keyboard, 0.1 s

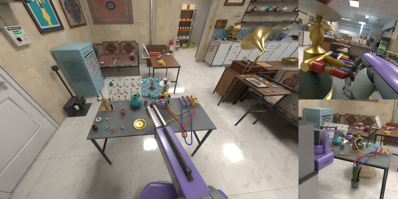R 152 719 779, 33 79 51, 92 -39 1, 0, tips 17 37 104, 19 58 105, 7 32 70, -8 28 64, -17 31 56. Base. Camera 858, 0 65 76, 100 0 0

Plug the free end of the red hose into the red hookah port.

> a1 w2
